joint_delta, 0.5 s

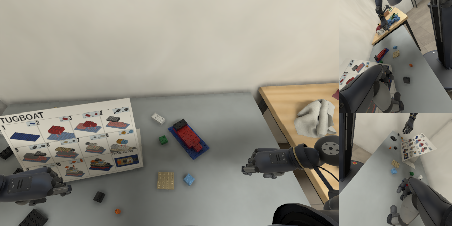R joints 37 104 -83 132 116 -28 -77, 244 -320 113, 0 0 -100, 27 96 0, 22, tips 17 21 106, 17 72 107, 6 43 74, -10 40 66, -21 39 59. L joints 93 108 -120 135 106 -51 -67, 254 304 152, 1 -1 -100, -18 98 -1, 23, tips 16 -21 106, 17 -73 107, 6 -43 74, -10 -40 66, -22 -39 59. Torso joints 722. Base. Camera 124 -10 666, 60 -8 -79, -13 -99 0

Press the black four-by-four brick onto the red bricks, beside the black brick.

R500499500499499500501501t500500500i500500500m500501500r500500500l500500500 L512574458323594408236499t500500500i500500500m500500500r500500499l501500500 B500500500
